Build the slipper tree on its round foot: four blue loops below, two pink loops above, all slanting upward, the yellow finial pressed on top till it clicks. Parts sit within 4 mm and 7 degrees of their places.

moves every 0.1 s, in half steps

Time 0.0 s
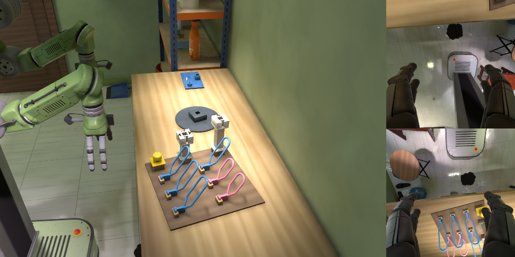C535 R430669461500600500493500600126t518426647i518574647m482574647r482426647e358633452 L403669551500600500507500400126t518574647i518426647m482426647r482574647e331633549

R498498500 L498500500
R500502494t500506500i500494500m500494500r500506500
R504508486t500512500i500489500m500489500r500511500
R507520470t500511500i500489500m500489500r500511500
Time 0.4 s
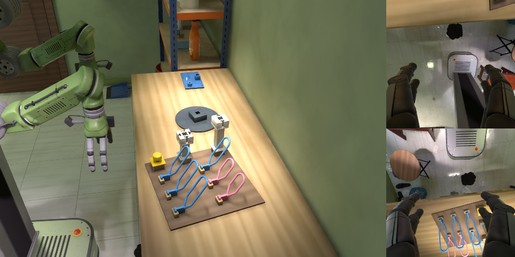C535 R431670459500600500493500600114t518435647i518565647m482565647r482435647e359634452 L403669551500600500507500400126t518574647i518426647m482426647r482574647e331633549

R513530452t500509499i500490499m500490499r500510499
R512532432t500506500i500489500m500489500r500511500
R505522414500498498500t500505500i500489500m500489500r500511500
R501516402t500505500i500488500m500488500r500512500
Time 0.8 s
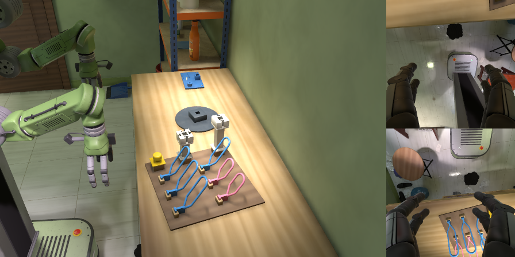C535 R433676444500600501492499600093t518444647i518552647m482552647r482448647e360638450 L403669551500600500507500400126t518574647i518426647m482426647r482574647e331633549

R503516400t500507500i500489500m500489500r500511500
R507518408498500500500t500508500i500496500m500496500r500504500
R510522418t500508500i500496500m500496500r500504500 L498498500
R510520440t500502500i500499500m500499500r500501500
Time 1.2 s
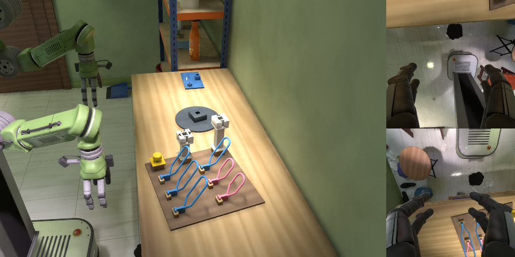C535 R434680425500600501492499600076t518453647i518544647m482544647r482456647e363639446 L403669551500600500507500400126t518574647i518426647m482426647r482574647e331633549

R507514462t500505500i500485499m500485499r500515499
R501508480t500500499i500499500m500499500r500501500
Rt500504500
hold
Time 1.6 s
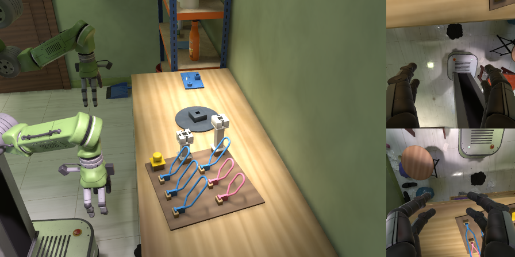C535 R435682421500600500492500600070t518455646i518541647m482541647r482459647e365640444 L403669551500600500507500400126t518574647i518426647m482426647r482574647e331633549

hold
hold
R500498502500498500500
B501501500
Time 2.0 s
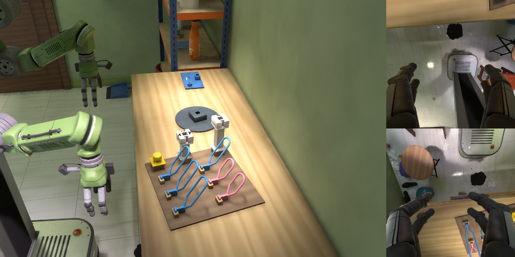C535 R435682421500600500491500600070t518457647i518543647m482543647r482457647e365640444 L403669551500600500507500400126t518574647i518426647m482426647r482574647e331633549

R498498500 B505505503
B513512509
B521521515
B529529520
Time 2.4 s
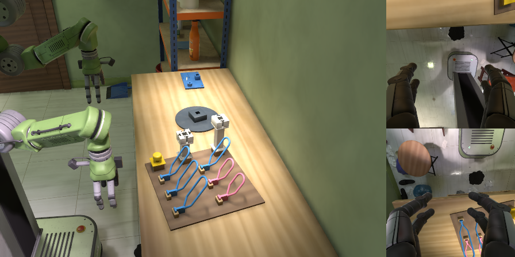C535 R442682430501600501488499599070t518457647i518543647m482543647r482457647e370640450 L406668559500600501510501401126t518574647i518426647m482426647r482574647e334633554

B536536524
B543542528
B546546531
B548548533
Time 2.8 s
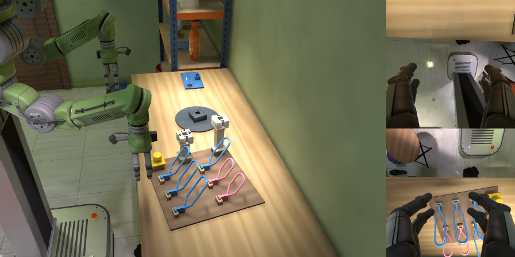C535 R465682461500600500480500598070t518457647i518543647m482543647r482457647e389640472 L418669586500600500518500402126t518574647i518426647m482426647r482574647e345633573

B548548534
B547547533
B544545531
B540540527
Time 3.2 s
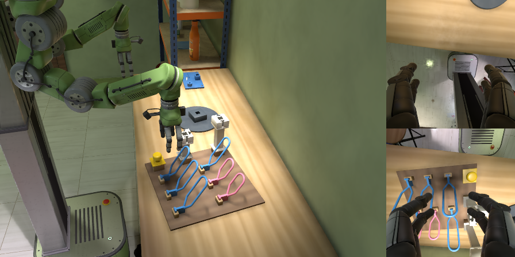C535 R483682492500600500472500596070t518457647i518543647m482543647r482457647e409640500 L426669612500600500526500404126t518574647i518426647m482426647r482574647e355633596

B535535524
B528528519
B520520514
B512510508
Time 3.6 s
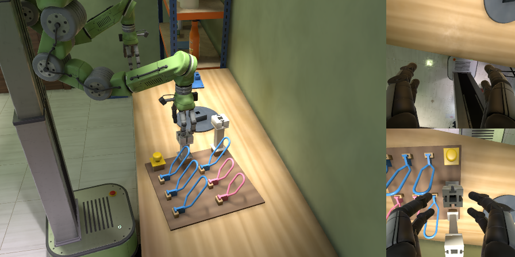C535 R495682516500600499466500594070t518457647i518543647m482543647r482457647e420640518 L430669633500600499532499405126t518574647i518426647m482426647r482574647e360633611

hold
hold
hold
hold
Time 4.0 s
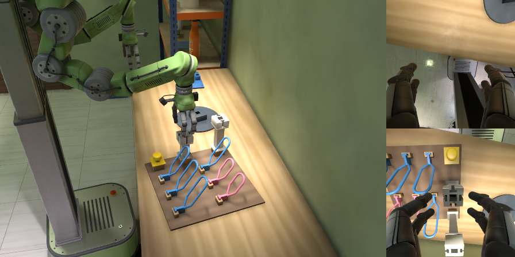C535 R495682515500600500466500594070t518457647i518543647m482543647r482457647e421640519 L430669632500600500533500405126t518574647i518426647m482426647r482574647e361633612

hold
hold
hold
hold
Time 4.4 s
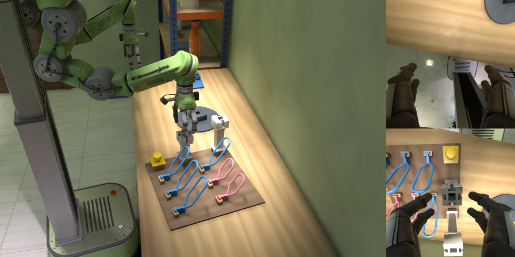C535 R495682516500600500466500594070t518457647i518543647m482543647r482457647e421640520 L431669633500600500533500405126t518574647i518426647m482426647r482574647e361633612

hold
R496504498
R498512500
R500522504
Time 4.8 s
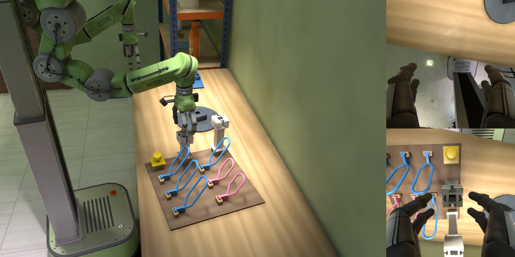C535 R495684516500600500466500594070t518457647i518543647m482543647r482457647e421641520 L430669632500600500533500405126t518574647i518426647m482426647r482574647e361633612

R500530506
R498534504
R498534502t500503500i500497500m500497500r500503500
R496532500i500495500m500495500r500505500
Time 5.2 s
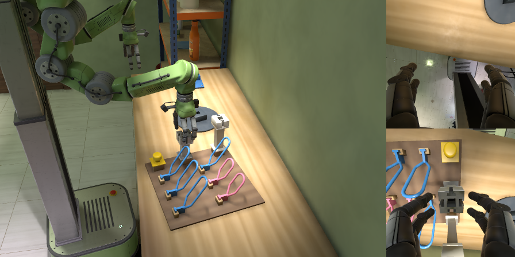C535 R495691517500600500466500594067t518458647i518542647m482542647r482458647e420645520 L431669633500600500533500405126t518574647i518426647m482426647r482574647e361633612

R496528500t500510499i500486498m500486498r500514498
R498522500t500504500i500497500m500497500r500503500
R498514500t500508499i500489499m500489499r500511499
R498508500t500498500i500503501m500503501r500497501
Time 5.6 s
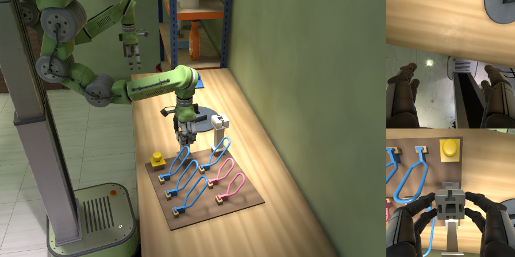C535 R495695517500600500466500594051t518466646i518533646m482534646r482467646e420647520 L431669633500600500533500405126t518574647i518426647m482426647r482574647e361633612

Rt500498500
Ri500505500m500504500r500496500
Rt500503500i500497500m500497500r500503500
Rt500505500i500495500m500495500r500505500
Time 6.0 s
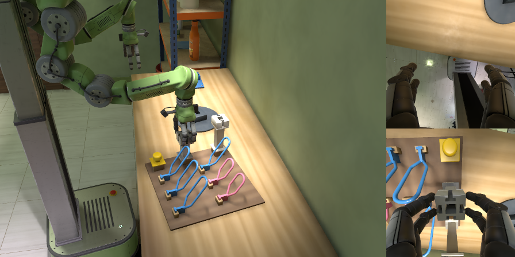C535 R495696517500600500466500594054t518465646i518535647m482535647r482465647e420647520 L431669633500600500533500405126t518574647i518426647m482426647r482574647e361633612

hold
Rt500500501i500499500m500499500r500505500
Rt500511498i500484496m500483496r500516496
Rt500523493i500467489m500467489r500532489
R498498500t500532487i500455480m500455480r500544480
R498492500t500531488m500456481r500543481
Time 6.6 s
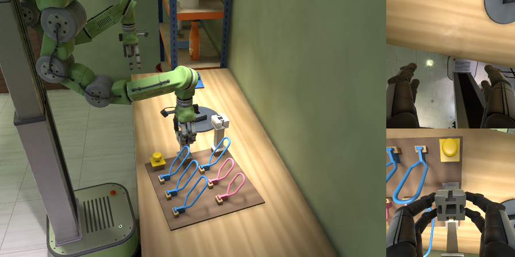C535 R495696517500600500466500594047t518469646i518532646m482532646r482469646e420647520 L431669633500600500533500405126t518574647i518426647m482426647r482574647e361633612

R498486500i500457481
R498480500
R498472500
R498466498
